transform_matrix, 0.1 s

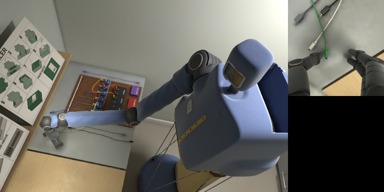R 902 -146 27, 0 0 -100, -57 82 0, 72, tips 0 -48 177, 15 46 178, -15 47 178. Base. Camera 511 478 1557, -13 -54 -83, -99 5 12
matrix: -0.819 -0.574 -0.005 0.902 -0.574 0.819 -0.005 -0.146 0.007 -0.001 -1.000 0.027; gripper: 0.072; thumb: 0.000 -0.048 0.177; index: 0.015 0.046 0.178; middle: -0.015 0.047 0.178
base: 0.000 0.000 0.000

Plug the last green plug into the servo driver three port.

matrix: -0.781 -0.624 -0.005 0.910 -0.624 0.781 -0.004 -0.152 0.007 0.000 -1.000 0.035; gripper: 0.051; thumb: 0.000 -0.038 0.162; index: 0.015 0.034 0.160; middle: -0.015 0.034 0.160
